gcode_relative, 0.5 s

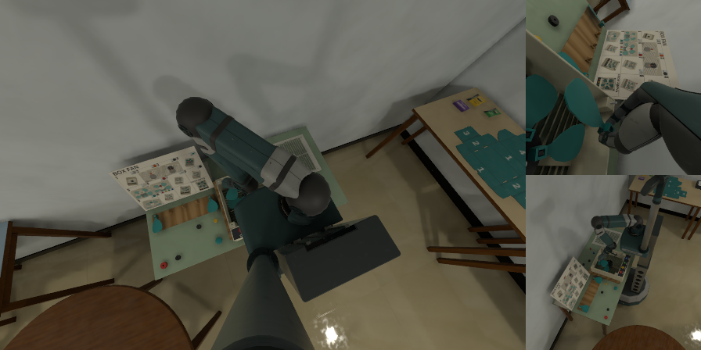R 329 190 898, 32 -18 -93, 46 89 -1, 4, tips 15 33 124, 16 58 126, 6 45 63. Base. Camera -8 153 1790, 34 -13 -93, -37 -93 0

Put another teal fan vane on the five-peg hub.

G91 G1 X-89.9 Y-34.1 Z-39.7 A-0.1 B-0.2 C6.3 S0.0
